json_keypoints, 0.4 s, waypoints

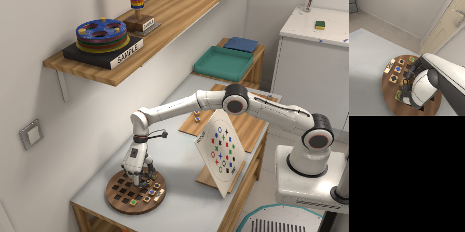R 741 160 797, -24 -5 -97, 30 94 -12, 8, tips 24 43 155, 26 84 157, 9 62 97, -15 58 86, -31 57 78. Base. Camera 368 1173 1971, 18 -78 -60, -98 -22 -2
{"arm": {"points": [769.5, 165.5, 913.7, 736.7, 146.3, 799.0, 745.4, 173.1, 795.6], "thumb": [24.3, 43.5, 154.8], "index": [25.8, 84.4, 157.1], "middle": [9.3, 61.8, 97.2], "ring": [-14.5, 58.2, 86.2], "little": [-30.9, 57.1, 78.3]}, "base": [0.0, 0.0, 0.000]}

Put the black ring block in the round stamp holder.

{"arm": {"points": [758.4, 159.8, 909.0, 737.1, 150.6, 790.8, 743.3, 169.6, 789.9], "thumb": [25.2, 47.0, 153.5], "index": [26.2, 81.5, 155.9], "middle": [9.3, 61.8, 97.1], "ring": [-14.8, 58.5, 85.8], "little": [-30.4, 57.1, 78.3]}, "base": [0.0, 0.1, 0.000]}
